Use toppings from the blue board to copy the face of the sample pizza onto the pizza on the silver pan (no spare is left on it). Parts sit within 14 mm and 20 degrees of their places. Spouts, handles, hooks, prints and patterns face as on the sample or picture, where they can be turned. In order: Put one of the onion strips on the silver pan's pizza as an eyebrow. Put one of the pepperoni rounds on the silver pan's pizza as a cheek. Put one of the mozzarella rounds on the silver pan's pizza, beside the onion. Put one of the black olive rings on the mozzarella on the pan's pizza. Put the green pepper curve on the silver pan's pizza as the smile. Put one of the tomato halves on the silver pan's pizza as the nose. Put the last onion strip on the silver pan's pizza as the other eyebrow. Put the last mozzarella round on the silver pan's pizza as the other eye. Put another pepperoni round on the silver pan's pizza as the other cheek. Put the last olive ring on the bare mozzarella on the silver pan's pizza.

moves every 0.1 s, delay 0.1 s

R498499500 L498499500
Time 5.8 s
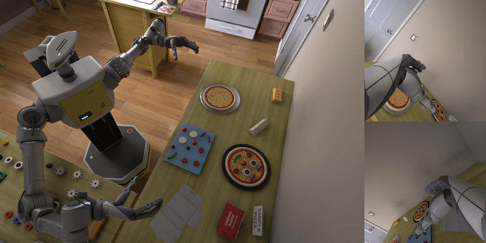C557 R469675294566517573574498433104t509490633i525612635m507613635r489613631e347718288 L506663464545513411411510456104t509510633i525388635m506387635r489387631e427718551

R498498500 L498497500
R499494500e501495500 L498494500e501494500
R499488500e501490501 L499489500e501489500
R498483501e501485501 L499484500e500484499
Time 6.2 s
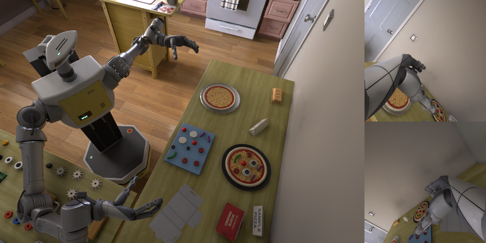C557 R469673294566517573574499433104t509490633i525612635m507613635r489613631e348716288 L506661463545513411411510456104t509510633i525388635m506387635r489387631e427716552

R498480501e500480501 L498479501e501480500
R498475500e501477499 L498474501e502476500
R498471500e502474499 L498471500e505472501
R499473500e502476499 L498474500e503474501
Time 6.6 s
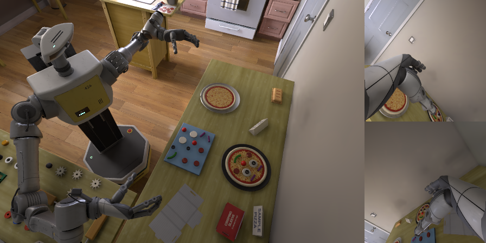C557 R469662294566517573574499433104t509490633i525612635m507613635r489613631e348706287 L506650464545513411411510456104t509510633i525388635m506387635r489387631e428705552

R499478500e501479500 L498478500e502478500
R498479500e501480500 L499478500e502480500
R498479500e500480501 L499479500e501480499
R498477500e501478500 L498477500e501478500
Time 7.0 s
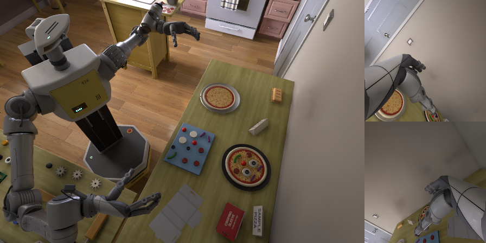C557 R469653294566517573574499433104t509490633i525612635m507613635r489613631e348697287 L506641464544513411410510457104t509510633i525388635m506387635r489387631e428696552

R498478500e501479500 L498478500e500478500
R498478500e501479500 L498478500e501478500
R499478500e501479500 L498477500e501478500
R499477501e501478500 L498477500e501478500
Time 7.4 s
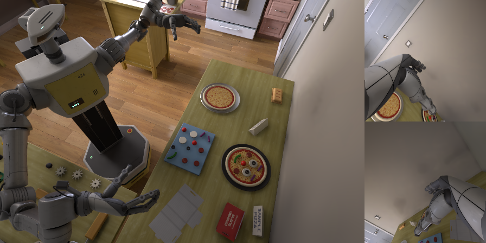C557 R469644294566517573574499433104t509490633i525612635m507613635r489613631e348688287 L506632463544513411411510457104t509510633i525388635m506387635r489387631e428687552

R498477501e501478500 L498477501e501478500
R498478500e501479500 L498478501e501479500
R498478500e501480500 L498478500e501479500
R498478500e501480500 L498478500e501478500
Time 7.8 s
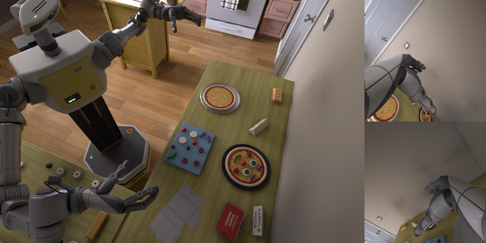C557 R469635294566517573574499433104t509490633i525612635m507613635r489613631e348678287 L506622464545513411411510457104t509510633i525388635m506387635r489387631e428678552

R498480500e501481500 L498479500e501480500
R498480500e500481500 L498480500e501481500
R498480500e501481500 L499480500e501480500
R498480500e501481501 L499480500e501480500
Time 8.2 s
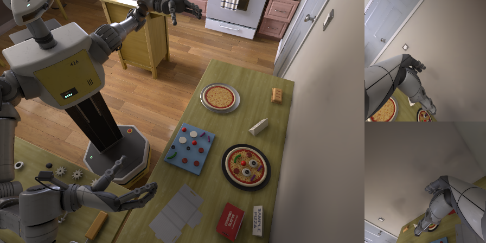C557 R469626294566517573574499433104t509490633i525612635m507613635r489613631e348670287 L506614464545513411411510457104t509510633i525388635m506387635r489387631e428669552

R499482500e500482501 L498482500e499482499
R499485501e500484502 L497485500e497485499
R498490501e500490501 L498490500e499490499
hold
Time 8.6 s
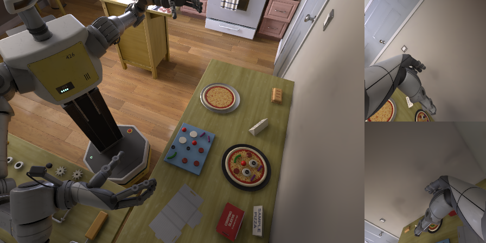C557 R469620295566517573574498433104t509490633i525612635m507613635r489613631e347663288 L506608463544513411410510457104t509510633i525388635m506387635r489387631e427663551

hold
hold
L498498501
hold
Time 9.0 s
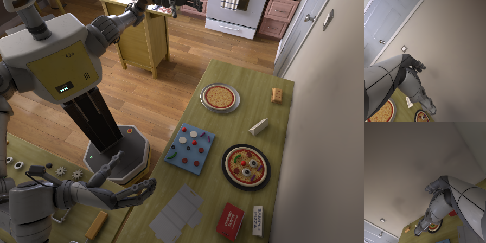C557 R469620294566517573574499433104t509490633i525612635m507613635r489613631e347663288 L506608463545513411411510457104t509510633i525388635m506387635r489387631e427663551

hold
Li499500500m500507500r500502500
Li496500500m499528494r499521500
Li493500500m499554474r499555485
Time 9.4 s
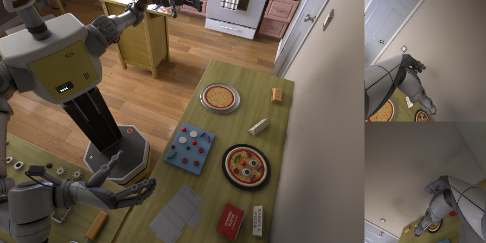C557 R469620294566517573574499433104t509490633i525612635m507613635r489613631e347663288 L506608464545513411411510456101t509510633i523387635m506399634r488393632e427663551

Li493500500m500554451r500562458
Lr501543444
Lr502515458
Lm501502492
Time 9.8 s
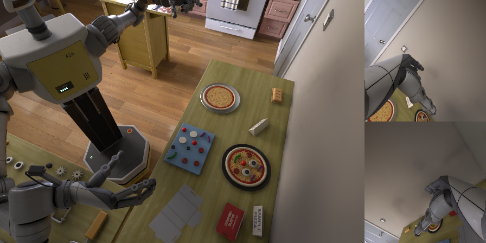C557 R469620294566517573574499433104t509490633i525612635m507613635r489613631e347663288 L506608464545513411411510456074t509510633i517388634m506452586r489457577e427663551

Lm501501494r501500494
Lr500500498
hold
L498498499498501500500
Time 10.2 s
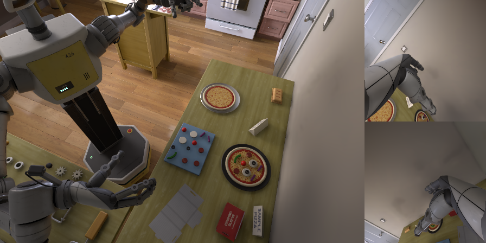C557 R469620294566517573574499433104t509490633i525612635m507613635r489613631e347663288 L506608464545513411411510456073t509510633i517388634m507453581r489457571e427663551

L498498496495503502500
L498499492491505504500e506503498
L498498488486508507500e507505498
L498497484480511509500e510509495
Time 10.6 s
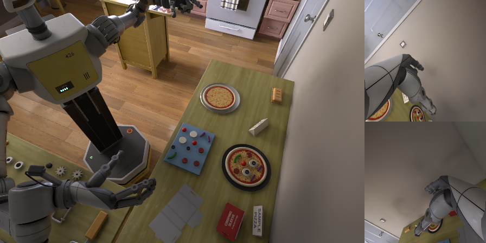C557 R469620294566517573574499433104t509490633i525612635m507613635r489613631e347663288 L505607460537503407407499463073t509510633i517388634m507453581r489457571e429665550

L498495482475514512500e513512492
L499493482471516515500e516515491
L500491482466518519500e518516489
L503489483462520523500e521518486
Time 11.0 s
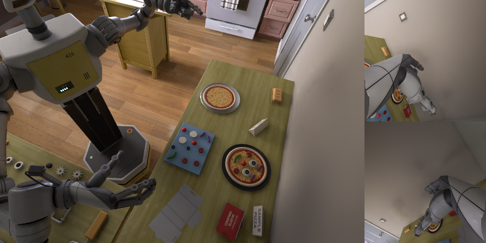C557 R469620294566517573574499433104t509490633i525612635m507613635r489613631e347663288 L505603452518469407406467492073t509510633i517388634m507453581r489457571e435671547

L507488485459521527500e522519484
L513488488456523531500e524520482
L520491490454524535500e526520479
L529495491452525539500e528520476
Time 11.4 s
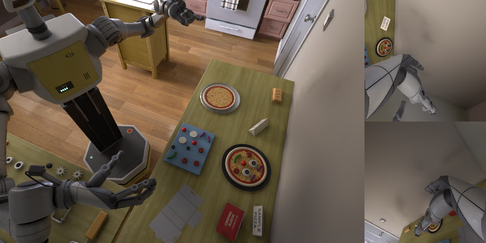C557 R469620294566517573574499433104t509490633i525612635m507613635r489613631e347663288 L511597448517424437436443552073t509510633i517388634m507453581r489457571e445679539

L537501489451527543500e530519473
L543509483452528547500e532517471
L546516473454529549500e535513468
L544521460457530550500
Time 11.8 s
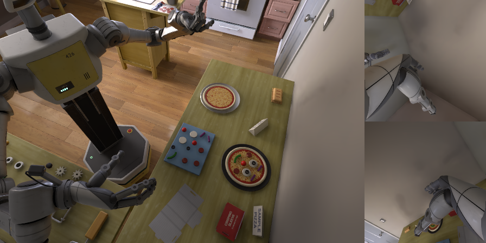C557 R469620294566517573574499433104t509490633i525612635m507613635r489613631e347663288 L531600442558421481501478597073t509510633i517388634m507453581r489457571e458687526

L539525446460530551500
L532527433464530552500
L523530422468529552500e544492462
L514534415473527553500
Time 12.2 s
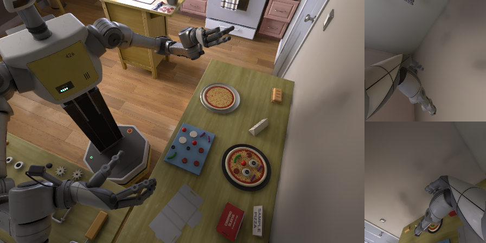C557 R469620294566517573574499433104t509490633i525612635m507613635r489613631e347663288 L548615413594474477533547582073t509510633i517388634m507453581r489457571e476688508

L505538414478524553500e541481461
L496543415484520553500e539477462
L489548419489515553500e536474463
L484552427494510551500e534470464
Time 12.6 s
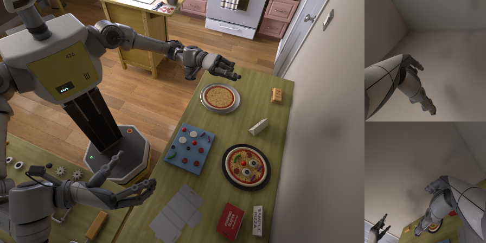C557 R469620294566517573574499433104t509490633i525612635m507613635r489613631e347663288 L548637375579536450500582558073t509510633i517388634m507453581r489457571e492680491

L480554438498505548500e530468466
L478556451502499545500e527465469
L479555464505494542500e523465471
L482553478508489537500e520465473
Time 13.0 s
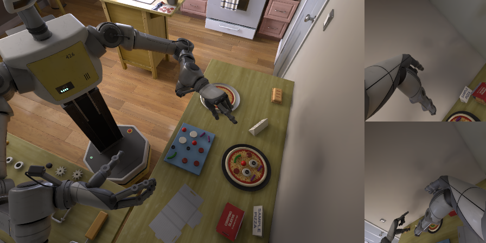C557 R469620294566517573574499433104t509490633i525612635m507613635r489613631e347663288 L539664353539577450448563557073t509510633i517388634m507453581r489457571e503668477

L486551490510485532500e517466476
L490546501511482527500e515465478
L493541510512480522500e512468481
L497535518512479518500e509471484
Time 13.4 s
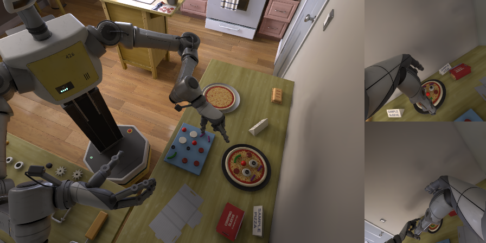C557 R469620294566517573574499433104t509490633i525612635m507613635r489613631e347663288 L533686353514595470415527545073t509510633i517388634m507453581r489457571e509654469

L500529523512479514500e508471484
L502523525511480510500e506475486
L503518526511481507500e504480489
L504512525509483504500e503482489
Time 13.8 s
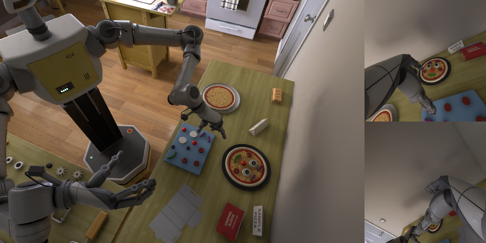C557 R469620294566517573574498433104t509490633i525612635m507613635r489613631e347663288 L534697364504599488402506520073t509510633i517388634m507453581r489457571e511643465

L503509522508485503500e503483489
L502506519507488502500e502489492
L502503515505491501500e501493494
L501501510503494500500e501494494
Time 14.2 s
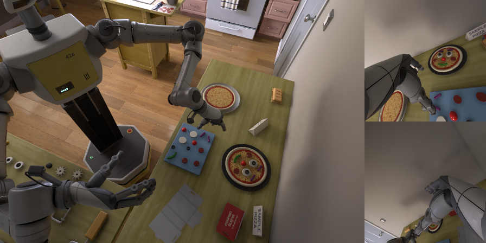C557 R469620294566517573574499433104t509490633i525612635m507613635r489613631e347663288 L536701373502600498400502501073t509510633i517388634m507453580r489457571e512637463

L500500506502497500500
L499499502501499500500
L499498500
hold
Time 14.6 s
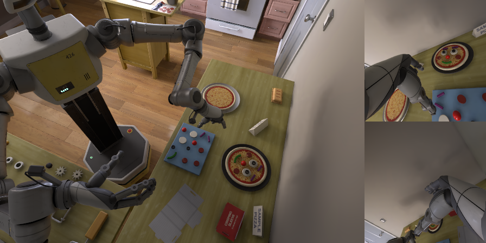C557 R469620294566517573574499433104t509490633i525612635m507613635r489613631e347663287 L536701374502600500400502498073t509510633i517388634m507453580r489457571e512636463

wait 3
L498498501
hold
L498498501
hold
hold
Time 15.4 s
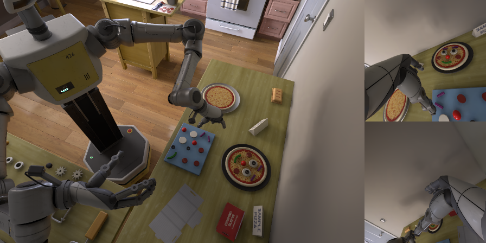C557 R469620294566517573574499433104t509490633i525612635m507613635r489613631e347663287 L536701374502600500400502498073t509510633i517388634m507453581r489457571e512636463

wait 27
L499500502t501495501i500508502
L499501504t501492501i499511502
L500502505t502490501i500513501
L500501505t502490500i500511500
L500502504t501491500i500509497
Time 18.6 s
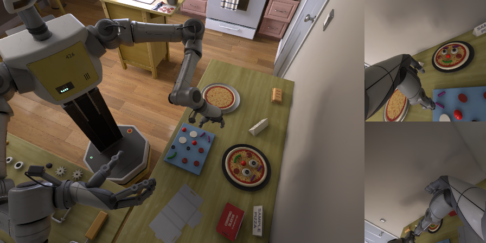C557 R469620294566517573574499433104t509490633i525612635m507613635r489613631e347663287 L536702376502600500400502498055t510499634i516403636m507453581r489457571e512636465

L500504504t502491496i500509493
L500508503t502491493i500509490
L499512502t502490491i500509491
L499514502t502490492i500509495
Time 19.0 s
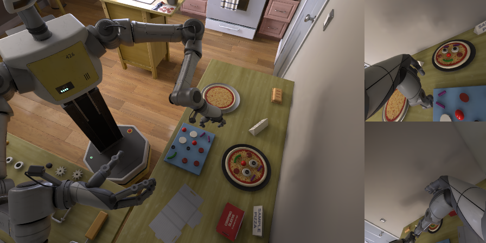C557 R469620294566517573574499433104t509490633i525612635m507613635r489613631e347663287 L537705377502600500400502498035t513486628i516416626m507453580r489457571e512638465

L499513502t502490495i501510498
L499514502t501492497i501510499
L499515502t501494499i501506500
L499515501i501505500
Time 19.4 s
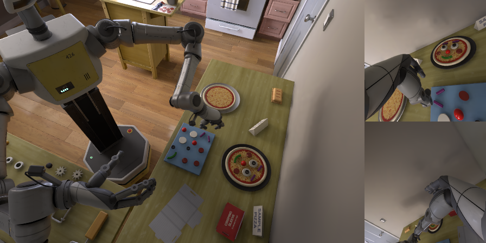C557 R469620294566517573574499433104t509490633i525612635m507613635r489613631e347663287 L537712378502600500400502498019t515476622i518427624m507453580r489457571e511642465

L499516501t501496500i501504500
L498516501i500504500e500507493
L499515501t501495500e500506493
L499514500t501495500e499509495
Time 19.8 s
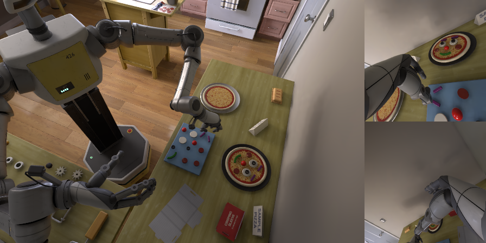C557 R469620294566517573574499433104t509490633i525612635m507613635r489613631e347663287 L537719378502600500400502498013t516471622i518431624m507453580r489457571e511644464

L498513501t500499500i500501500
L499511501t500497499i501504498m500500499r500500499
L499511501t500498500i500500499m499500500r500499500
L499510500i500499500r500499500
